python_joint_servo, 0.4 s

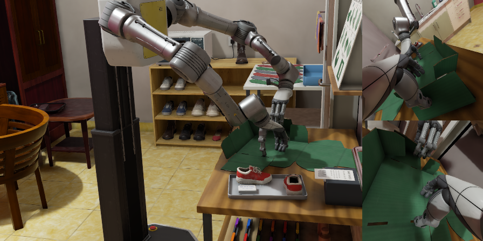R joints 67 34 -111 86 22 -14 62, 606 -16 18, 1 1 -100, 51 86 1, 64, tips 12 11 134, 25 91 135, 7 91 135, -11 92 131. L joints 50 53 -70 91 113 -43 -66, 583 183 71, 0 -15 -99, -2 99 -15, 70, tips 11 -7 134, 25 -94 136, 6 -94 135, -11 -94 131. Torso joints 901. Base. Camera 1005 -1644 673, -41 86 -30, 91 42 -5
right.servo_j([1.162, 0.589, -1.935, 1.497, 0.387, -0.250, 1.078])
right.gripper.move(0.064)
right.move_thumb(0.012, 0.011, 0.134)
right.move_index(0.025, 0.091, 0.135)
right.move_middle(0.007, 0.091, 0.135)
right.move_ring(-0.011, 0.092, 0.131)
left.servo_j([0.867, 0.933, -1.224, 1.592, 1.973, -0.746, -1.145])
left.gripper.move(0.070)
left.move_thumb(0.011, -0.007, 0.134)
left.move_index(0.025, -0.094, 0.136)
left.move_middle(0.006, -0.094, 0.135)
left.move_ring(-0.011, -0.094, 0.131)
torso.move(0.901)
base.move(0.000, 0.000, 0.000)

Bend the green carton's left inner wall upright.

right.servo_j([1.118, 0.577, -1.918, 1.453, 0.367, -0.222, 1.065])
right.gripper.move(0.065)
right.move_index(0.026, 0.091, 0.136)
right.move_middle(0.006, 0.097, 0.137)
right.move_ring(-0.011, 0.091, 0.131)
left.servo_j([0.864, 0.839, -1.268, 1.548, 1.896, -0.692, -1.097])
left.gripper.move(0.065)
left.move_thumb(0.012, -0.012, 0.134)
